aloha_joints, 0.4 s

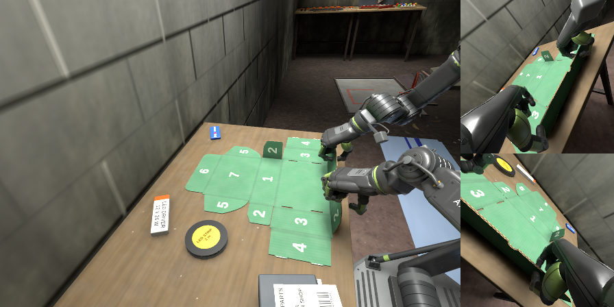R joints 23 22 -53 123 0 -98 47, 396 -79 844, 2 -12 -99, 99 11 0, 0, tips 18 33 108, 20 47 105, 6 45 63, -10 41 57, -22 42 51. L joints 42 62 -71 134 25 -55 50, 381 146 881, 12 -6 -99, -86 50 -14, 26, tips 16 -18 106, 16 -75 108, 6 -44 74, -10 -40 66, -21 -39 59. Torso joints 442. Base. Camera 471 654 1356, 28 -78 -56, -95 -30 -6
[0.740, 1.079, -1.238, 2.347, 0.438, -0.966, 0.876, 0.27, 0.016, -0.018, 0.106, 0.016, -0.075, 0.108, 0.006, -0.044, 0.074, -0.010, -0.040, 0.066, -0.021, -0.039, 0.059, 0.397, 0.389, -0.917, 2.142, 0.000, -1.703, 0.816, 0.00, 0.018, 0.033, 0.108, 0.020, 0.047, 0.105, 0.006, 0.045, 0.063, -0.010, 0.041, 0.057, -0.022, 0.042, 0.051, 0.442, 0.000, 0.000, 0.000]

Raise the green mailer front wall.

[0.651, 1.053, -1.260, 2.273, 0.321, -0.899, 0.901, 0.27, 0.016, -0.018, 0.106, 0.016, -0.075, 0.107, 0.006, -0.044, 0.073, -0.010, -0.040, 0.066, -0.021, -0.039, 0.059, 0.394, 0.387, -0.924, 2.132, 0.000, -1.699, 0.815, 0.00, 0.020, 0.053, 0.092, 0.025, 0.027, 0.089, 0.006, 0.045, 0.063, -0.010, 0.042, 0.057, -0.021, 0.042, 0.051, 0.442, 0.000, 0.000, 0.000]
